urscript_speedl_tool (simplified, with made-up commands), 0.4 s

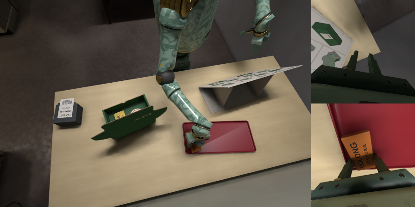R 232 832 104, 7 97 -24, 97 0 26, 58. L 640 687 658, 46 89 -4, 49 -21 85, 30. Base. Camera 853, 2 92 38, 100 -2 0

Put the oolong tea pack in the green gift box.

right: speedl(in_tool([-0.017, -0.001, -0.097, 0.00, 0.00, 0.00]), a=5)
right: rq_move(125)
left: speedl(in_tool([0.000, 0.000, 0.000, 0.00, 0.00, 0.00]), a=5)
left: rq_move(186)
set_base([0.000, 0.000, 0.000])
